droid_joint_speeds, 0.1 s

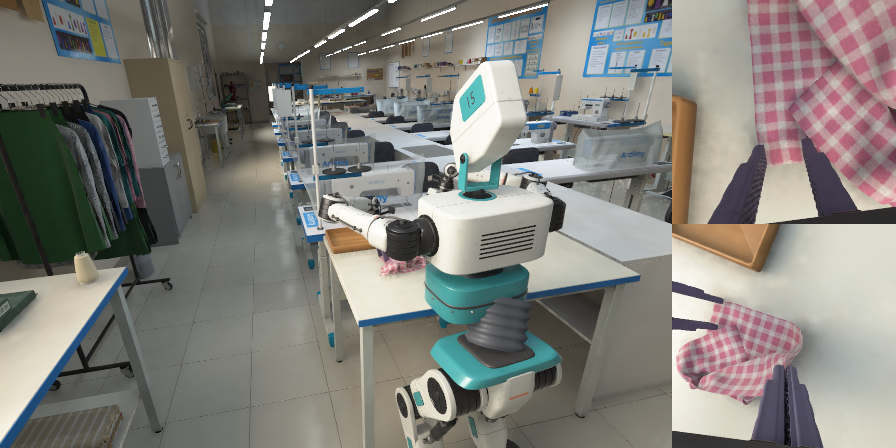R joints 88 40 -80 88 -80 82 39, 522 -131 126, 4 34 -94, 17 -93 -33, 2. L joints 93 24 -108 75 -74 63 -38, 546 72 16, 2 -25 -97, -100 -8 0, 41. Torso joints 276. Base. Camera -758 658 743, 89 -26 -37, -30 -95 -5

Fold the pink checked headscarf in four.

[0.00, 0.00, 0.00, 0.01, 0.00, 0.00, 0.01, 1.00, 0.01, 0.02, 0.00, 0.03, 0.00, 0.01, 0.01, 0.71, 0.000, 0.000, 0.000, 0.00]
